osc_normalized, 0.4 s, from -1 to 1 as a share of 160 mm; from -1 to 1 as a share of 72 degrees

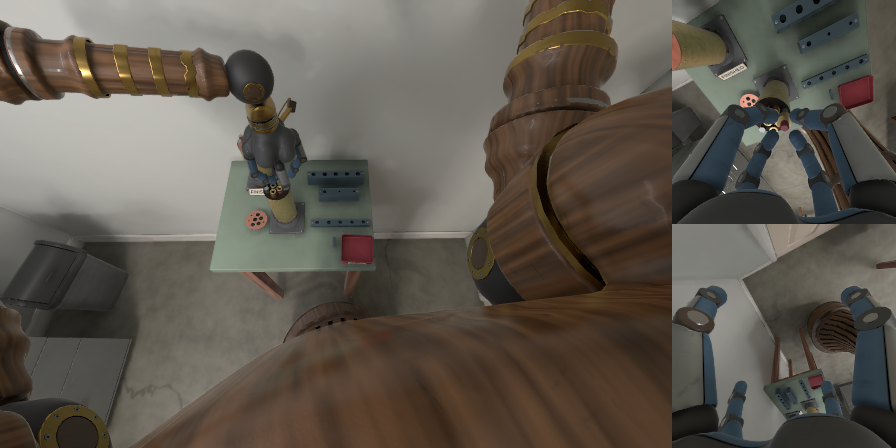R 108 -751 427, 0 0 -100, 0 100 0, 195, tips 0 -110 179, 109 0 179, 0 109 179, -109 0 179. L 533 -42 258, 0 0 -100, 0 -100 0, 30, tips 0 25 179, 25 0 179, 0 -25 179, -24 0 179. Base. Camera 94 -26 828, 39 -16 -91, -37 -93 0

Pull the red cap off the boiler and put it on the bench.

[0.000, 0.000, 0.000, 0.000, 0.000, 0.000, -1.00, 0.000, 0.000, 0.000, 0.000, 0.000, 0.000, 0.000, 0.000, 0.000, 0.000, 0.000, 0.000, 0.000, 0.000, 0.000, 0.000, 0.000, 0.000, 0.80, 0.000, -0.041, 0.002, -0.034, 0.001, -0.002, 0.000, 0.033, -0.001, 0.037, 0.000, 0.002, 0.000, 0.000, 0.000]
